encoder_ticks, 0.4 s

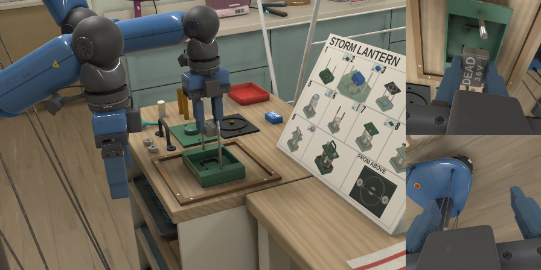R joints 27 -13 128 0 -114 -27, 312 -334 160, 1 0 -100, 0 -100 0, 94. L joints -34 22 78 0 -100 -42, 487 -53 117, 0 0 -100, -97 -24 0, 31. Torso joints 841. Base. Camera 404 -1068 539, 6 91 -40, 99 -10 -8
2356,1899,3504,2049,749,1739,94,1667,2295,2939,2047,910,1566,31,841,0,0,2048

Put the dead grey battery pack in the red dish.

2355,1899,3503,2048,749,1740,94,1701,2309,2924,2047,910,1531,20,841,0,0,2048
